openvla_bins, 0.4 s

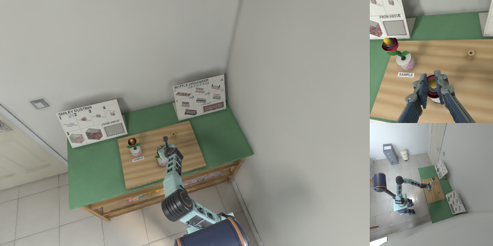R -154 162 1404, -37 -4 93, 82 -49 31, 16. Camera 1522, 0 -53 -85

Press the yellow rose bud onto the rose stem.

127 131 133 128 128 128 0
